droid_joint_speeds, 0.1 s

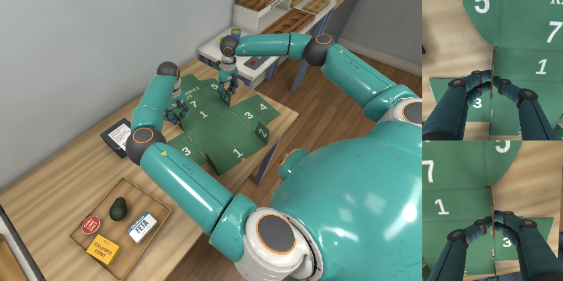R joints 105 38 -85 59 -82 83 -48, 615 -115 891, -1 -1 -100, 1 -100 1, 0, tips 0 -7 145, 12 7 146, -12 7 146. L joints 101 42 -78 63 -87 84 -47, 614 139 890, 1 -1 -100, 0 -100 1, 0, tips 0 7 145, 12 -7 146, -12 -7 146. Torso joints 443. Base. Camera 72 340 1564, 46 -31 -83, -57 -82 -1

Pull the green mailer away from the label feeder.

[0.00, 0.02, 0.00, 0.04, 0.00, -0.01, 0.02, 1.00, 0.000, 0.000, 0.000, 0.000, 0.000, 0.000, 0.000, 0.000, 0.000, 0.00, 0.01, 0.00, 0.03, 0.00, 0.00, 0.02, 1.00, 0.000, 0.000, 0.000, 0.000, 0.000, 0.000, 0.000, 0.000, 0.000, 0.000, -0.006, -0.006, 0.00]
